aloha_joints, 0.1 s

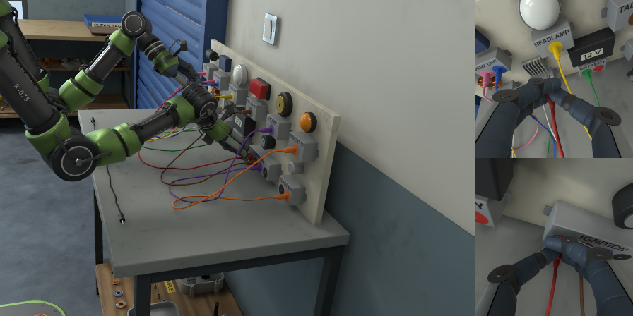R joints -18 24 87 21 -73 70, 731 -22 51, 76 -9 -64, 21 -90 38, 0, tips 0 -2 142, 12 -2 143, -12 14 147. L joints -2 16 125 31 -102 68, 636 166 205, 82 8 -56, -19 -90 -40, 0, tips 0 3 142, 12 -1 144, -12 -13 147. Torso joints 547. Base. Camera 229 -1190 580, 35 85 -39, 93 -34 9
[-0.028, 0.274, 2.184, 0.532, -1.776, 1.183, 0.00, 0.000, 0.003, 0.142, 0.012, -0.001, 0.144, -0.012, -0.013, 0.147, -0.306, 0.410, 1.511, 0.373, -1.276, 1.221, 0.00, 0.000, -0.002, 0.142, 0.012, -0.002, 0.143, -0.012, 0.014, 0.147, 0.547, 0.000, 0.000, 0.000]

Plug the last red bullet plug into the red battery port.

[-0.028, 0.274, 2.184, 0.532, -1.776, 1.183, 0.00, 0.000, -0.007, 0.137, 0.012, 0.005, 0.141, -0.012, 0.003, 0.140, -0.308, 0.402, 1.542, 0.368, -1.294, 1.231, 0.00, 0.000, -0.004, 0.142, 0.012, -0.001, 0.143, -0.012, 0.015, 0.147, 0.547, 0.000, 0.000, 0.000]
